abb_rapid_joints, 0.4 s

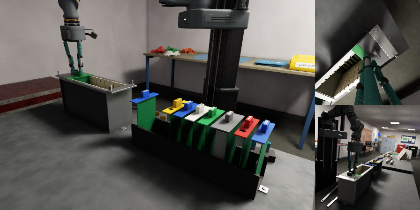R joints 11 -28 72 63 -15 53 -42, 667 113 210, 0 -1 -100, 72 -70 0, 27. Torso joints 973. Base. Camera 410 1101 408, -12 -93 -36, -99 12 2
MoveAbsJ [10.6,-28.4,72.1,62.6,-14.7,53.2,-41.5], vmax, fine, tool0;
g_MoveTo 26.9;
Set_torso [972.8];
Set_base [0.0,0.0,0.0];

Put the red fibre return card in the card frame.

MoveAbsJ [12.4,-30.4,66.8,62.9,-16.2,59.6,-43.4], vmax, fine, tool0;
g_MoveTo 26.6;
Set_torso [971.3];
Set_base [-0.1,0.0,0.0];
